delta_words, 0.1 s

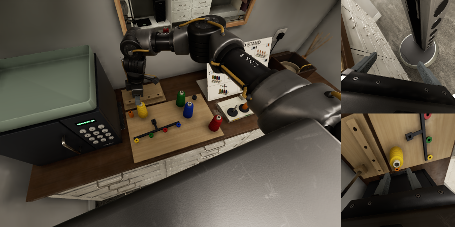R -168 555 445, -17 98 -5, 26 -1 -97, 44. L -214 710 -78, 64 75 17, -39 51 -77, 110. Base. Head -22 57. Camera 1619, 0 84 54, 100 0 0

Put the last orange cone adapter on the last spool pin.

R left 39 down 31 near 2 tipaway 1 cw 5 L right 0 tipaway 0 B500500500 E501500
